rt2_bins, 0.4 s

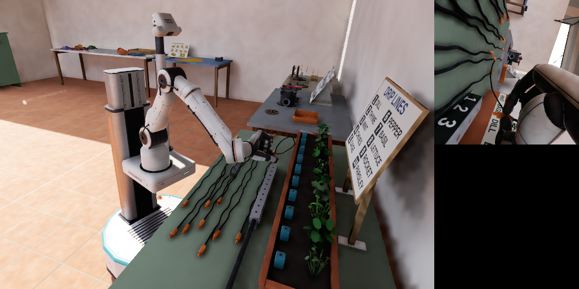R 628 251 894, 55 74 -39, -78 62 9, 0, tips 24 51 155, 28 76 158, 9 64 89, -14 61 79, -31 59 72. Base. Camera 1108 -687 1420, -60 68 -43, 74 67 3

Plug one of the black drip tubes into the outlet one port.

0 129 130 112 130 127 127 255 128 128 128 128 128 128 128 128 128 128 128 128 128 128 128 128 128 128
